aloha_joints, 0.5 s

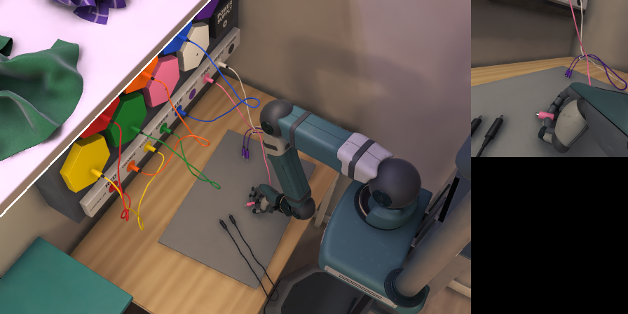R joints 11 92 117 -80 52, 436 -38 6, 47 39 -79, 64 -77 0, 2, tips 18 34 106, 18 58 107, 7 44 67. Torso joints 836. Base. Camera 95 681 1493, 27 -48 -83, -86 -51 1
[0.195, 1.607, 2.034, -1.390, 0.915, 0.02, 0.018, 0.034, 0.106, 0.018, 0.058, 0.107, 0.007, 0.044, 0.067, 0.836, 0.000, 0.000, 0.000]

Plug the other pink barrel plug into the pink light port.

[0.192, 1.566, 2.069, -1.362, 0.915, 0.00, 0.019, 0.040, 0.103, 0.020, 0.051, 0.105, 0.007, 0.044, 0.068, 0.836, 0.000, 0.000, 0.000]
